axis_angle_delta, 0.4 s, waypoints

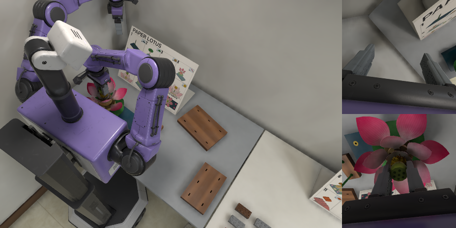R 276 111 206, 1 0 -100, 11 99 0, 31. L 620 276 258, 0 0 -100, -80 -59 0, 94. Base. Camera -150 -451 1085, 48 23 -85, 53 -85 7

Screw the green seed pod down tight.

right position: 0.0 -0.1 0.0; rotation: -0.10 0.07 0.99 0.3; gripper: 4.2
left position: 0.0 0.0 0.0; rotation: 0.55 -0.32 -0.77 0.3
base: 0.0 0.0 0.1
